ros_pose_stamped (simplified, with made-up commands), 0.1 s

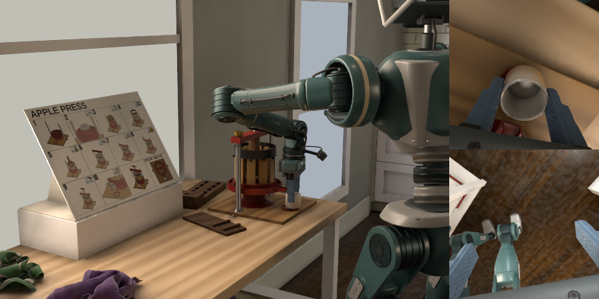R 370 -295 275, 1 1 -100, 0 -100 -1, 110. L 366 205 53, -1 0 -100, -77 64 1, 46. Base. Camera -1296 1006 601, 92 -32 -21, -33 -94 0
right_pose: {position: {x: 0.3704, y: -0.2948, z: 0.2751}, orientation: {x: -1.000, y: 0.000, z: -0.003, w: 0.003}}
right_gripper: {position: 0.1100}
left_pose: {position: {x: 0.3660, y: 0.2054, z: 0.0530}, orientation: {x: 0.425, y: -0.905, z: -0.003, w: 0.005}}
left_gripper: {position: 0.0460}
base: {forward: 0.0000, left: 0.0000, turn_left: 0.000}

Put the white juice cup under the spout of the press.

right_pose: {position: {x: 0.3704, y: -0.2948, z: 0.2754}, orientation: {x: -1.000, y: 0.000, z: -0.003, w: 0.004}}
left_pose: {position: {x: 0.3747, y: 0.2111, z: 0.0533}, orientation: {x: 0.424, y: -0.906, z: -0.002, w: 0.004}}
left_gripper: {position: 0.0441}
